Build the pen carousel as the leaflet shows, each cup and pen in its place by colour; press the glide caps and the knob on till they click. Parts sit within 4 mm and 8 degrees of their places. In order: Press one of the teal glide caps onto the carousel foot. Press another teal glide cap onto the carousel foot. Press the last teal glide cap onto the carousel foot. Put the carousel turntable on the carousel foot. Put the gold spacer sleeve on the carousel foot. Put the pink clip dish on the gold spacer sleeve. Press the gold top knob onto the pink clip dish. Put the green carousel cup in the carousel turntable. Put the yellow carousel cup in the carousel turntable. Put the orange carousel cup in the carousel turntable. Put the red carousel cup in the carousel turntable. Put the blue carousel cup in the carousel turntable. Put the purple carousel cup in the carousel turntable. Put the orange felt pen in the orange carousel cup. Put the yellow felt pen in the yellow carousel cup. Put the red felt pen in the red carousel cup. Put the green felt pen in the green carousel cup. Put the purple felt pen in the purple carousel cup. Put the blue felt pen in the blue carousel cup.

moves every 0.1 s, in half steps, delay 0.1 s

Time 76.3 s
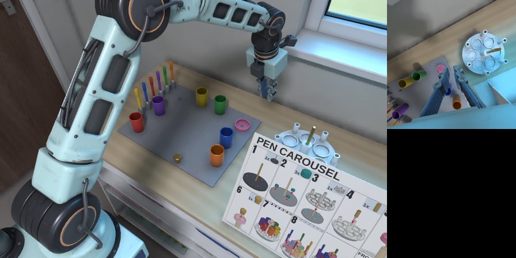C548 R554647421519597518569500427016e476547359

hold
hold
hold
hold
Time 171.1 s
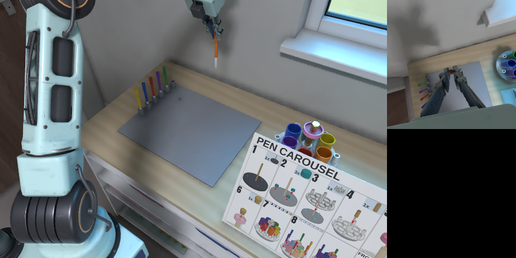C548 R517616459524590535582501443012e447542365

R583500434500510500500e529492485
R585498433500508500500
R586498431500508500500
R585498433500510500500
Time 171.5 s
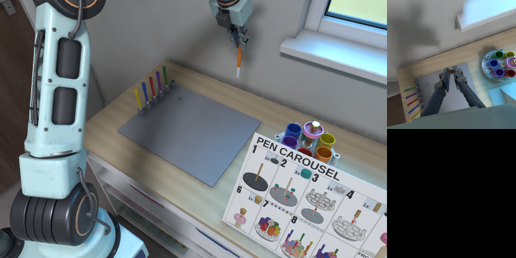C548 R537616443527591533577500437012e455540361

R583500434499510498500
R583500434499508498500
R584500431499508498500
R584498431500510500500
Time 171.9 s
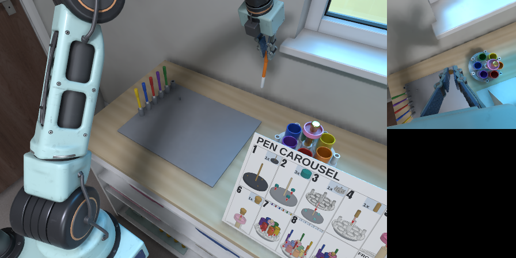C548 R553616430529591531573500432012e462540358

R585498433500510500500e544512494
R583498434500508500500e545516496
R585500433499508498500
R583500434501508497500
